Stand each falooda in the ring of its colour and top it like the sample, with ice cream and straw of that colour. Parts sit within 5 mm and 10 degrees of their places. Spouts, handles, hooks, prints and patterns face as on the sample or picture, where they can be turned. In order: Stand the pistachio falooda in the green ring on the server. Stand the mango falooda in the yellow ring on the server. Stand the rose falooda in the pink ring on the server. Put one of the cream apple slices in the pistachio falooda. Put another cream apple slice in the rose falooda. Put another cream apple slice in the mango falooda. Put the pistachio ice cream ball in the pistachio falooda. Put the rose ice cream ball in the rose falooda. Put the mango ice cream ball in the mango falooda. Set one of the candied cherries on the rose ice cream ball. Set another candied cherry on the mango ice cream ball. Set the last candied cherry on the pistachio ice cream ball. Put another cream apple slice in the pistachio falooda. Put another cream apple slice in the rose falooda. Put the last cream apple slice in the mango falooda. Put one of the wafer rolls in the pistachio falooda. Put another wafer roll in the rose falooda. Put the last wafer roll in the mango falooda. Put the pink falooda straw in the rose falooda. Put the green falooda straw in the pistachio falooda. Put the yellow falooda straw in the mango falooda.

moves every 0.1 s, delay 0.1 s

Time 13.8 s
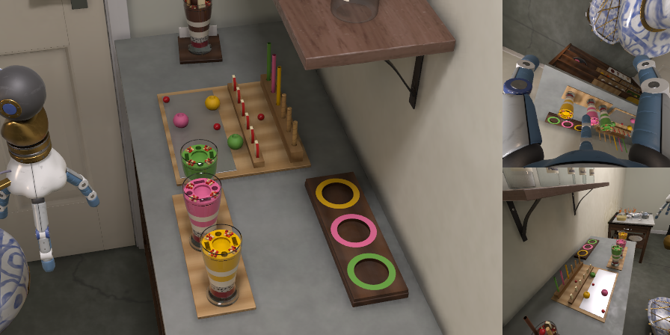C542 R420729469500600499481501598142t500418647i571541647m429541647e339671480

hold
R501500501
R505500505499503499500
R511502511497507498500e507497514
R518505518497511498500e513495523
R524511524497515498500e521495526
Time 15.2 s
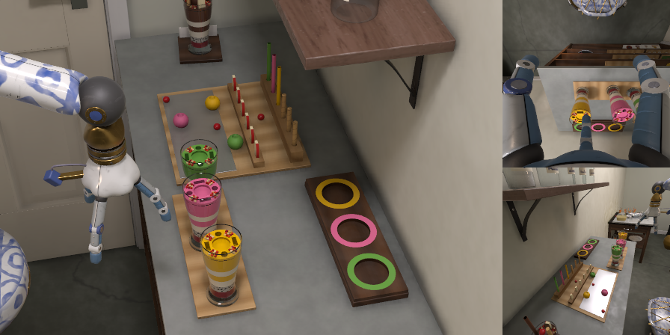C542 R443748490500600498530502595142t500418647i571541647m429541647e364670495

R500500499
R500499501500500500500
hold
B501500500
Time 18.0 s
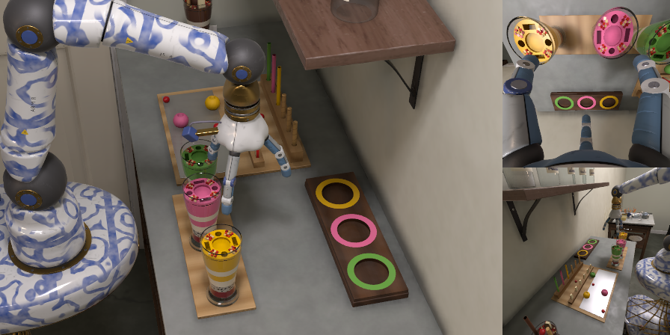C542 R496750520500600500531500595142t500418647i571541647m429541647e416670521

R525525509
R531532510
R535538510
R538541509
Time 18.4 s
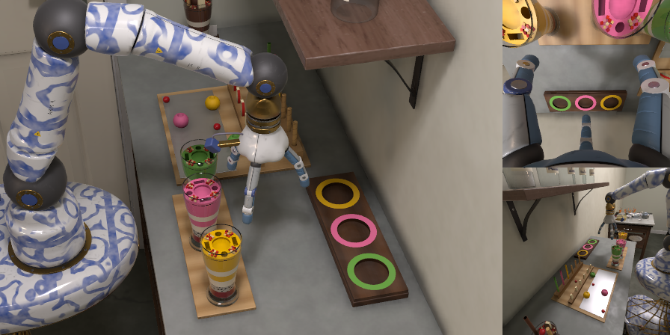C542 R506761523499600500531500595142t500418647i571541647m429541647e429674522

R537541508
R531541506
R524540504
R515532502
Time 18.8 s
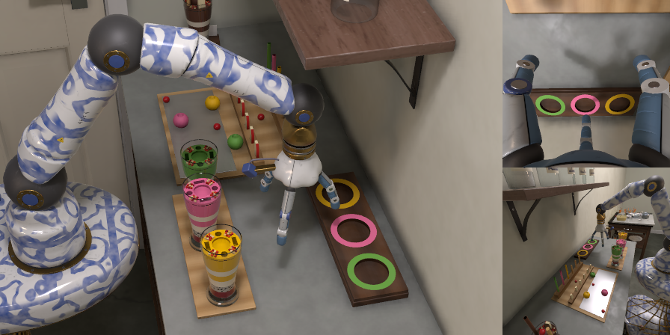C542 R522779526499600500531501595142t500418647i571541647m429541647e448683523

R507523501
R501513500
R500505500
hold
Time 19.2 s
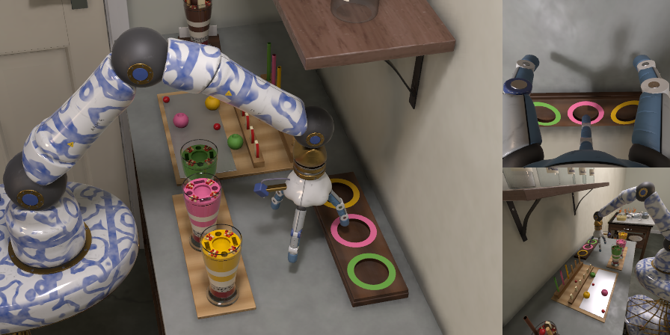C542 R526790527500600500531500595142t500418647i571541647m429541647e455688523

hold
hold
R502506499500499499500
R503513499
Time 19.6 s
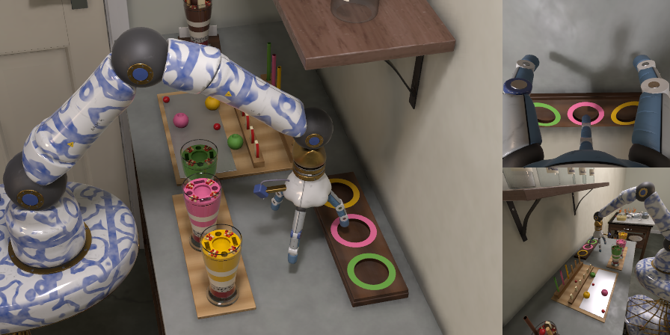C542 R526791527500600500530500595142t500418647i571541647m429541647e455688523

R501513499
R498510499
R495506499
R493503499
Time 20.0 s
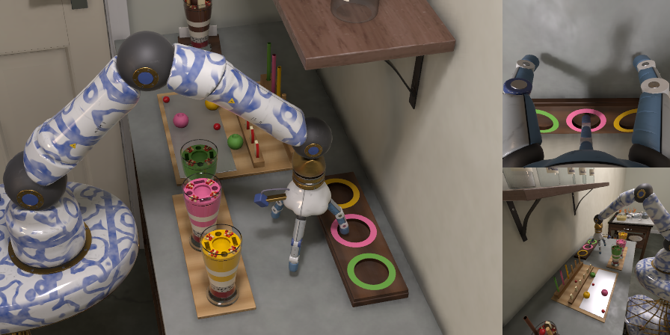C542 R526796527501600500530500596142t500418647i571541647m429541647e457690523

R490500498
R487500497
R485500496
R484500496m505497503
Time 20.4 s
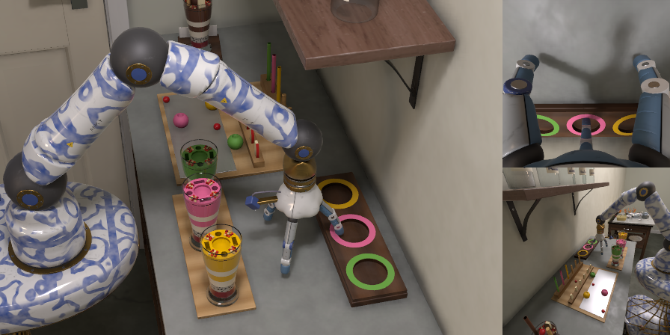C542 R522796526501600500530500596142t500418647i571541647m423544644e454688522

R484500496m508495504
R486501497m508495504
R490501498m509495504
R495501499m509495504
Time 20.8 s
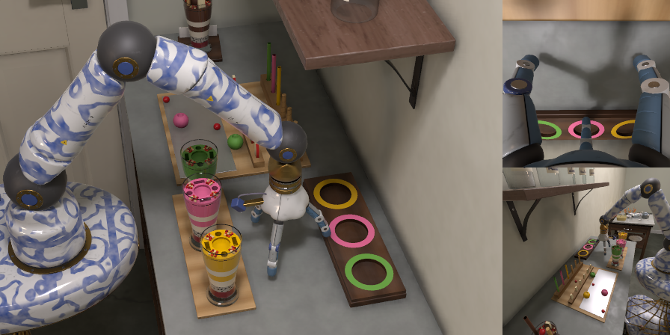C542 R515796524502600500530499595142t500418647i571541647m426543645e450684521

hold
R499501500m508495503
Rm509495503
Rm507496503
Rm498501499
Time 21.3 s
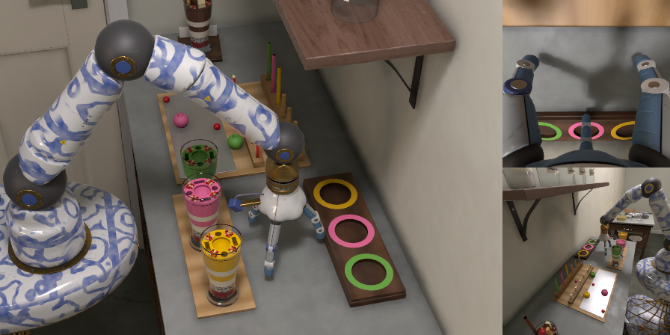C542 R514796524501600500530499595142t500418647i571541647m433539648e449684521

Rm495503498
Rt500503500i498499500m499501498
R501497500t500508500i493496500m505497499
R502494500499500501500t500512500i490494500m509495500
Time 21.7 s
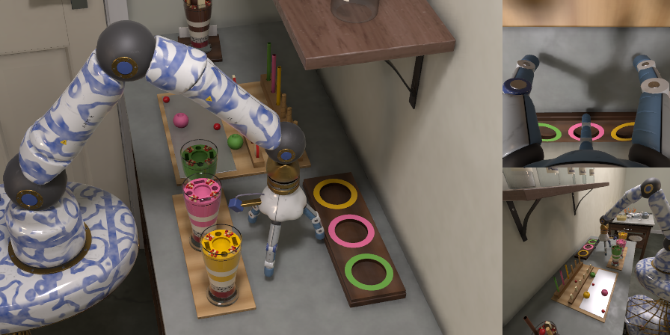C542 R514796524501600500530500596142t500419647i570541647m431540647e449684521

R504493501t500511500i491495500m510495500
R505494502t500509500i491495500m509495500
R505495501t500506500i491495500m509495500
R506496501t500505500i491495500m509494500
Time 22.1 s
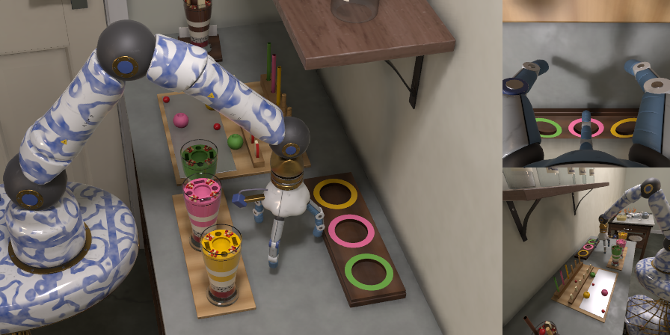C542 R516794525500600499530501596119t500432647i559534647m443534647e450684522

R507498501t500505500i491495500m509494500
R507500502t500507500i491495500m509494500
R506500502t500508500i491495500m510495500
R507500501t500508500i490494500m510495500
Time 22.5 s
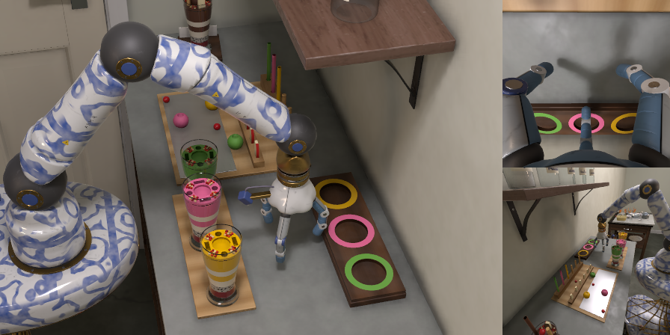C542 R519793525500600499530501595098t500439647i548528647m453527647e451685522

R507500501t500508500i490494500m510494500
R507500502t500508500i490494500m510494500
R507500502t500508500i490494500m511494500
R507500501t500510500i489494500m510494500
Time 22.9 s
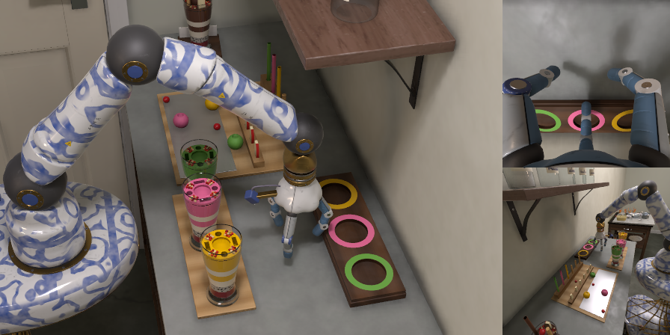C542 R522793526500600499530501595074t500449647i537521647m464521647e453687522

R507500501t500512500i495497500m505497500
R507500502t500512500i495497500m504498500
R507500502t500509499i498499499m502499499
R507500502t500506498i489494497m510494497
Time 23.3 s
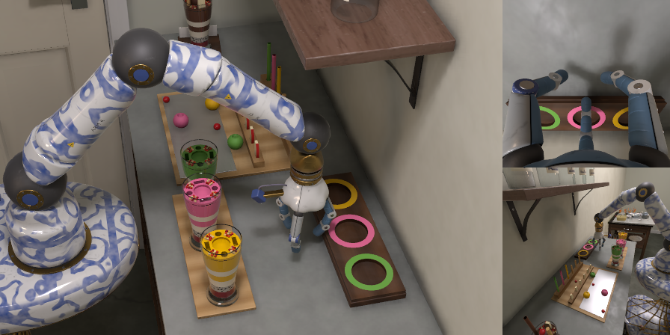C542 R525793526500600499530501595052t500462647i529517647m473516647e455688523

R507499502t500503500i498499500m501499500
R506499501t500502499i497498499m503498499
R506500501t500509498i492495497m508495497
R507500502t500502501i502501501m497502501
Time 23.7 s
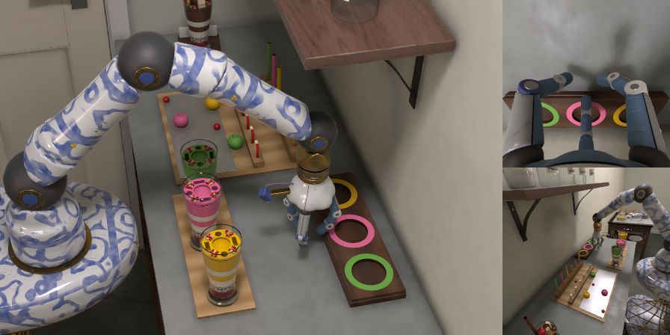C542 R528793527500600499530501595041t500468646i523514646m477513646e457690523

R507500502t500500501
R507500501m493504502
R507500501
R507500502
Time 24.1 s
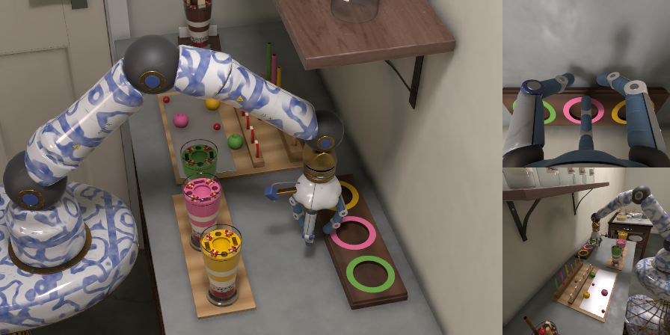C542 R531793528500600499530501595041t500471646i524514647m476514647e459692523

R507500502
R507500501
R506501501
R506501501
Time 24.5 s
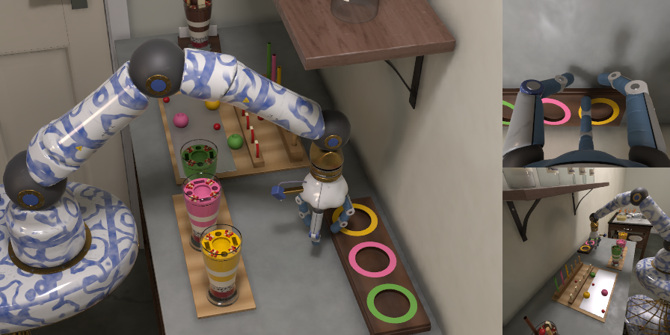C542 R534793528500600499530501595043t500470646i525514647m475515647e461694524

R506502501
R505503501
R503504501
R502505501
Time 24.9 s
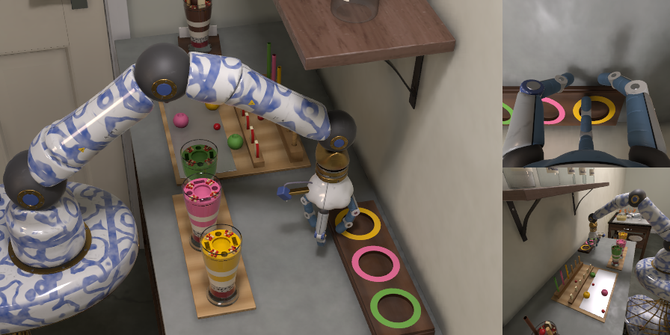C542 R537794529500600499530501595043t500470646i525514647m475515647e463696524

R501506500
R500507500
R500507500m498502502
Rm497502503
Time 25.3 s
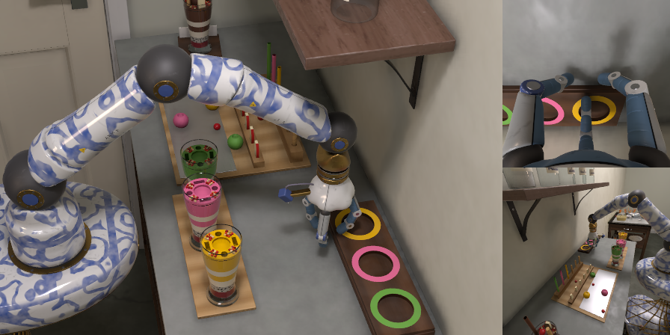C542 R537795529501600499530501595041t500470646i525514647m476513645e464697524

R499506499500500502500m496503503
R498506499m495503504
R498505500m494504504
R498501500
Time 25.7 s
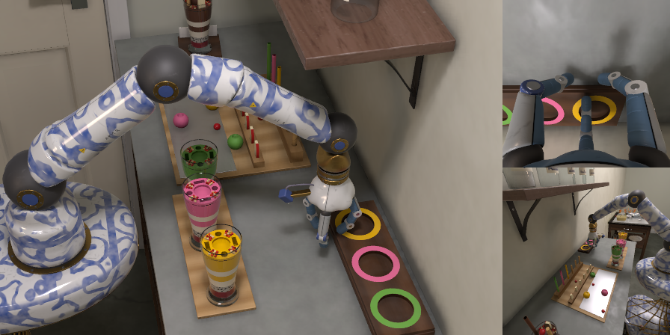C542 R538795529501600499530500596041t500470646i525514647m477513645e464697524

R499497498500499502500m493504504
R503496493m494504504
R506497487
R509498479m501499499
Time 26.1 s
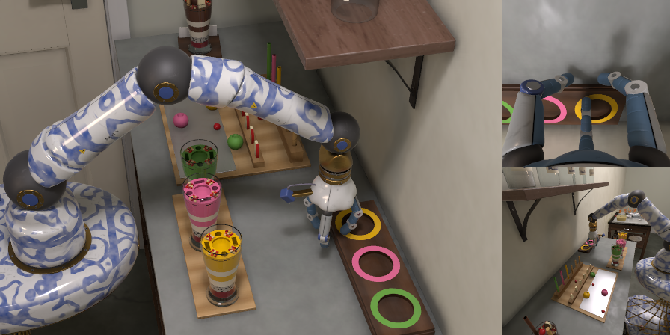C542 R538794527500600499529501596046t500470646i525514647m471517649e464697523

R513499471m504498497
R515500467
R514500468m502499499
R512500474
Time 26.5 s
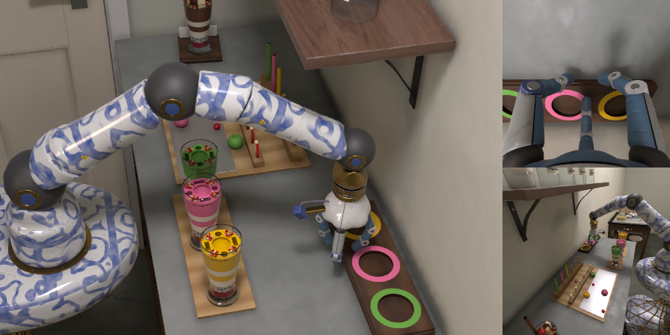C542 R544793515499600499529501596043t500470646i525514647m474515647e468701518

R509502480
R505502488
hold
hold
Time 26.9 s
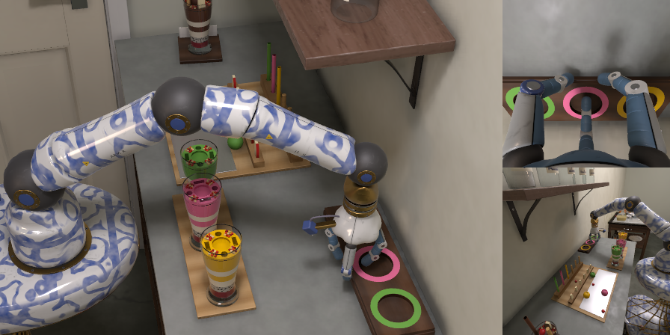C542 R547794507499600499529501596043t500470646i525514647m474515647e470705514

R500500500
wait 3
R500502500t500501500i498499499m502499499
R501505500500501499500t500504499i493496498m506496498
R501506500t500502500i498499500m502499500
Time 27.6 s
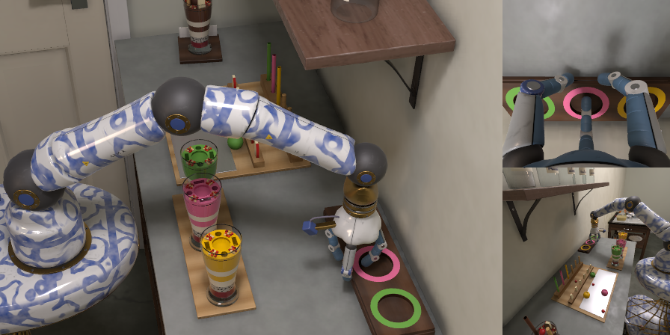C542 R547794507499600499529501596043t500470646i525514647m475515647e470705514

R500505500t500503499i496498499m503498499
R500503500t500507498i492496497m508495497
Rt500500501i502501501m499500501
Ri504502501
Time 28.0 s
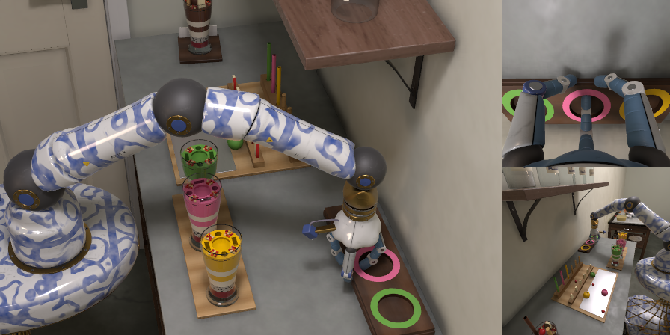C542 R547796507500600499530501596032t500475645i520511645m479512645e471706514

Rm496502502
Rt500502501i499499501m501500501
Rt500506500i496498500m504498500
R500501500
